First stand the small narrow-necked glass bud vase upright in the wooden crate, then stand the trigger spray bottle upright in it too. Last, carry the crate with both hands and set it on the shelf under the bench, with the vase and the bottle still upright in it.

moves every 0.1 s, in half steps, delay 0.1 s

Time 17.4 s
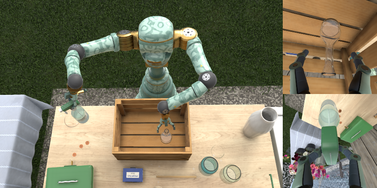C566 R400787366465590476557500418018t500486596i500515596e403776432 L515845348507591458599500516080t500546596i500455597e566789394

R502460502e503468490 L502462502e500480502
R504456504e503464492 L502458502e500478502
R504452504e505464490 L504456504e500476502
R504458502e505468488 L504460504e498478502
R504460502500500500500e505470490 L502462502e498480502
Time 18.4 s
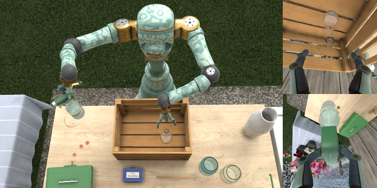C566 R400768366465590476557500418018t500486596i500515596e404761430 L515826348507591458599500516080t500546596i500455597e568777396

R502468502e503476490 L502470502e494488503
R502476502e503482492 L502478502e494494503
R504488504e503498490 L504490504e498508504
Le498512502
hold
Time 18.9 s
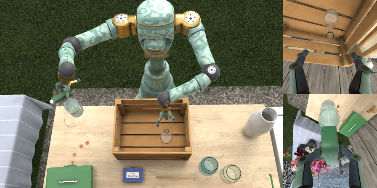C566 R400764365465590476557500418018t500486596i500515597e404758429 L515822348507591458599500516080t500546596i500455597e568777398

hold
hold
R522496502500496500500 L503488508502490500500
R542498498500490500500e507492489 L507482513506480501500t500495500i500506500
R565500494500486500500e509486487 L511482511512468503500t500487500i500512500
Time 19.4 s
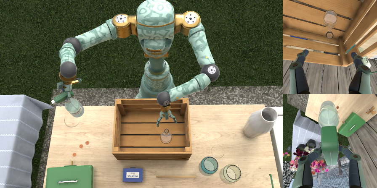C566 R404764365466591475560500420018t500486596i500515597e404757428 L516820349509592461597500523078t500545596i500456597e567776397

R583502492500482500500e511484485 L516484505516456505500i500511500
R597504489500478500500e518478476 L518488502517448508500t500491500i500511500
R606504488500474500500e523476472 L520492500517442512500t500495500i500504500
R610502488500474500500e529478465 L522494498515442513500t500496500i500504500
R612504488500474500500e536484457 L522496498515442513500t500496500i500504500
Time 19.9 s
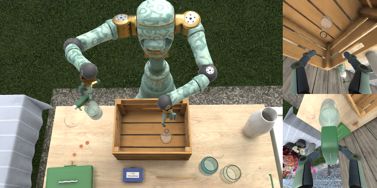C566 R430766361472591468575500434018t500486596i500515596e409752422 L520818349515597482575501566051t500531596i500469597e564776396

R610504486500474500500e540482458 L522498496515442515500t500500501i500511499
R608504486498474500500e544484456 L524498496512442517500t500501500i500503500
R610504488498474500500e550484455 L524500496508442519500t500501500i500501500
R610508488500474500500 L525500494506442519500t500490498i500513497
R601526489500476500500 L525500494506442521500t500497500i500498500
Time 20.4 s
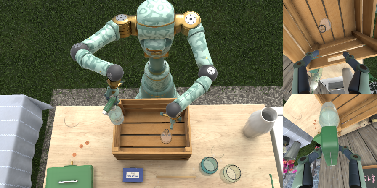C566 R463769356481590462590500456018t500486596i500515596e421748411 L527818347502600499523500597035t500525596i500480596e565778397

R587548490500478498500 L522500496504442520500
R557574495500486500500 L522500496500442520500
R526594500500494500500 L522500498498442520500
R508604503 L522498498496442520500t500501500
R500606502 L520498498494442520500
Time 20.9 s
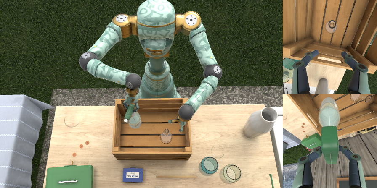C566 R473793354485591460594500465018t500486596i500515597e426758405 L532818346484599494468500595043t500527597i500473597e573782401

R500606502 L520500498492442519500
R500602504 L522500498490442519500e534510521
R500590504 L522500498488442517500
R500574504 L520502498487442515500
R500556504 L520502498485442513500
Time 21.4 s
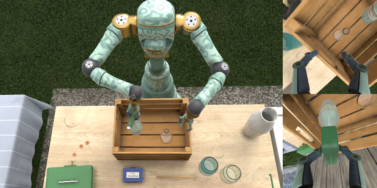C566 R473817354485591460593500464018t500486596i500515596e426771405 L537819344477594475427500568044t500528597i500473597e583785407

R500540504 L520500498483442512500
R500530502 L520500498481442510500
R500524502 L518500498481442508500
R500512504 L514500497483448506500
R500502504 L512500497484456504500
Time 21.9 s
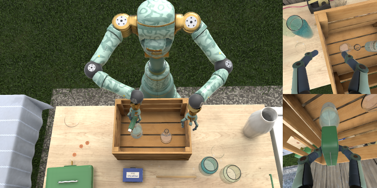C566 R474825354485591460594500465018t500486596i500515596e427776405 L543819342489586450402500522044t500528597i500473597e587790413

L510500499488464501500
L508500501492474501500
L504498500494486499500
L502498502498496500500
hold
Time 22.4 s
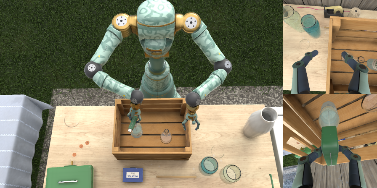C566 R473825355485591460593500465018t500487596i500515596e427776405 L545819341499582443400500501044t500528597i500473597e587792413

hold
hold
hold
L498498502
L496496504
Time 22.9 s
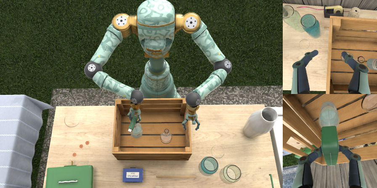C566 R474825355485591460593500465018t500487596i500515596e427776405 L545819341499582443400500502044t500528597i500473597e587792413

hold
L500498502
hold
hold
Rt500512495i500481492
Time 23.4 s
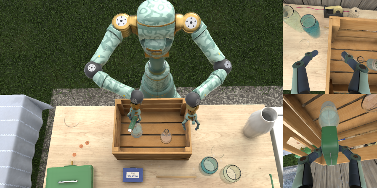C566 R474825355485591460593500465018t500487596i500515596e427776405 L545819341499582443400500502044t500528597i500473597e587792413

Rt500499500i500499500
Rt500498500i500502500
Rt500497500i500504500
Rt500490500i500510500
Rt500487500i500511500
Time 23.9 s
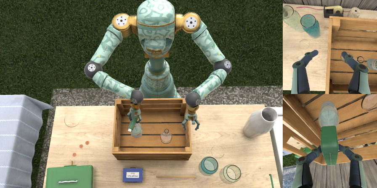C566 R473825355485591460593500464028t500481596i500520597e427776405 L545819341499582443400500502044t500528597i500473597e587792413

Rt500489500i500508500
Rt500496500
Ri500501500
hold
R501490506t500501500
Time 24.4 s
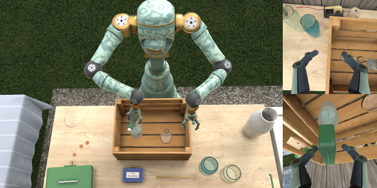C566 R474825355485591460593500465045t500472596i500527597e427776405 L545819341499582443400500502044t500528597i500473597e587792413

R503474512
R504458520502506498500
R502444524506518497500
R496450522513532495500
R489468513517546490500
